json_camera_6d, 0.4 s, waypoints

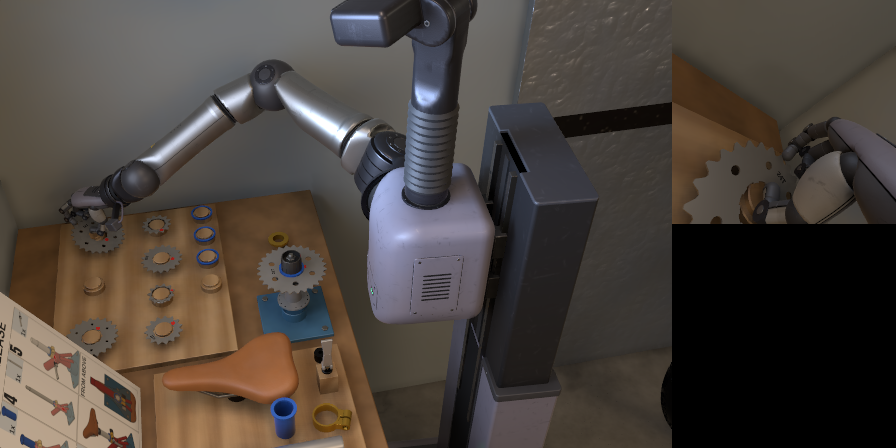R -493 9 1538, -27 70 66, -91 -40 5, 16, tips 14 19 91, 15 59 92, 5 37 58, -8 34 53. Base. Camera 1044, -1 -76 -65
{"arm": {"position": [-0.493, 0.009, 1.538], "rotation": [-0.299, 0.593, -0.748, -0.915, -0.401, 0.049], "gripper": 0.016, "thumb": [0.014, 0.019, 0.091], "index": [0.015, 0.059, 0.092], "middle": [0.005, 0.037, 0.058], "ring": [-0.008, 0.034, 0.053]}, "base": [0.000, 0.000, 0.000]}

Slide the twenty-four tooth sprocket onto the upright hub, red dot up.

{"arm": {"position": [-0.494, -0.010, 1.521], "rotation": [-0.300, 0.593, -0.747, -0.915, -0.401, 0.048], "gripper": 0.001, "thumb": [0.015, 0.034, 0.085], "index": [0.017, 0.043, 0.084], "middle": [0.005, 0.037, 0.056], "ring": [-0.008, 0.034, 0.049]}, "base": [0.000, 0.000, 0.000]}
